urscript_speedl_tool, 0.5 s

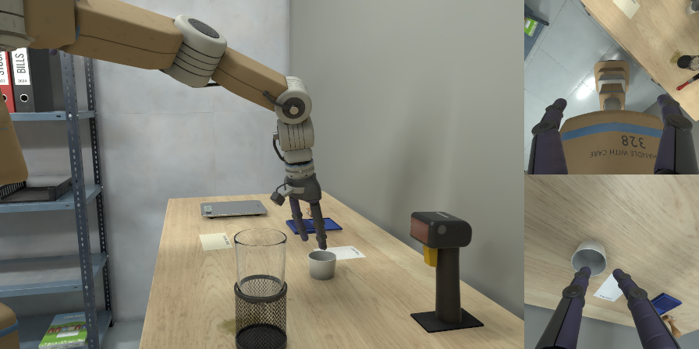R 99 286 827, 14 96 23, -67 -8 73, 33, tips 0 -40 157, 0 9 155. L -380 -116 820, 0 100 0, 83 0 -56, 126, tips 0 75 146, 0 -74 147. Camera 375, 0 18 98, 100 1 0

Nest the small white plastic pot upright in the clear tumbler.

speedl(in_tool([-0.008, 0.002, -0.028, 0.00, 0.00, 0.00]), a=5) # right
rq_move(158) # right
set_thumb([0.000, -0.023, -0.005]) # right
set_index([0.000, 0.000, 0.000]) # right
speedl(in_tool([0.000, 0.001, 0.000, 0.00, 0.00, 0.00]), a=5) # left
rq_move(0) # left
set_thumb([0.000, 0.000, 0.000]) # left
set_index([0.000, 0.000, 0.000]) # left
